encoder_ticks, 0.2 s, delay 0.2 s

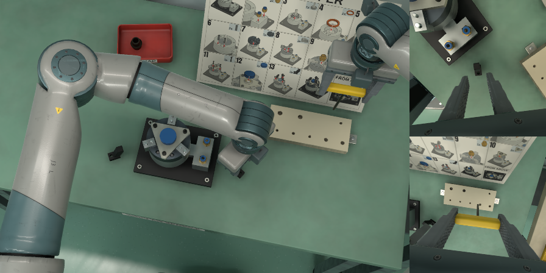R joints 111 45 -105 98 -75 88 54, 620 -280 239, 0 1 -100, -6 -100 -1, 79. L joints 95 4 -104 104 92 -76 -26, 485 -88 85, 0 1 -100, 83 -56 -1, 36. Torso joints 680. Base. Camera 119 -40 1328, 32 3 -95, 13 -99 1
3307,2561,859,3162,1189,3049,2668,79,3133,2096,868,3230,3097,1180,1758,36,680,0,0,2048

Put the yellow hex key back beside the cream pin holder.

3236,2595,824,3136,1121,2980,2612,69,3109,2094,852,3226,3066,1195,1764,36,680,0,0,2048
